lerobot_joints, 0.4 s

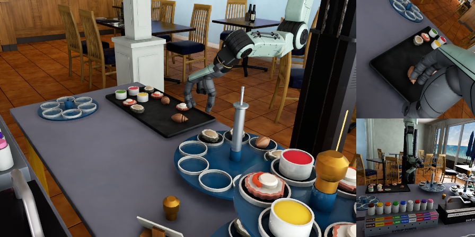R joints -28 6 93 -37 -93 81, 537 108 103, 1 1 -100, 55 -83 0, 52, tips 19 20 149, 31 92 150, 8 92 150, -13 48 79. Torso joints 826. Base. Camera 903 1034 517, -27 -86 -43, -96 29 1
{"j1.pos": -28.0, "j2.pos": 5.7, "j3.pos": 92.7, "j4.pos": -36.7, "j5.pos": -93.0, "j6.pos": 80.8, "grip.pos": 46, "thumb_x.pos": 19.3, "thumb_y.pos": 20.3, "thumb_z.pos": 148.7, "index_x.pos": 30.9, "index_y.pos": 91.8, "index_z.pos": 150.2, "middle_x.pos": 8.1, "middle_y.pos": 92.0, "middle_z.pos": 150.0, "ring_x.pos": -13.3, "ring_y.pos": 48.4, "ring_z.pos": 79.3, "t1.pos": 825.9, "forward.pos": 0.0, "left.pos": 0.0, "turn_left.pos": 0.0}

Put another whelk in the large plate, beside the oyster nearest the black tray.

{"j1.pos": -25.1, "j2.pos": 11.1, "j3.pos": 84.7, "j4.pos": -37.2, "j5.pos": -99.4, "j6.pos": 93.4, "grip.pos": 46, "thumb_x.pos": 19.3, "thumb_y.pos": 20.4, "thumb_z.pos": 148.7, "index_x.pos": 30.9, "index_y.pos": 91.8, "index_z.pos": 150.2, "middle_x.pos": 8.0, "middle_y.pos": 91.7, "middle_z.pos": 150.0, "ring_x.pos": -13.3, "ring_y.pos": 48.4, "ring_z.pos": 79.4, "t1.pos": 825.9, "forward.pos": -0.1, "left.pos": 0.0, "turn_left.pos": 0.0}
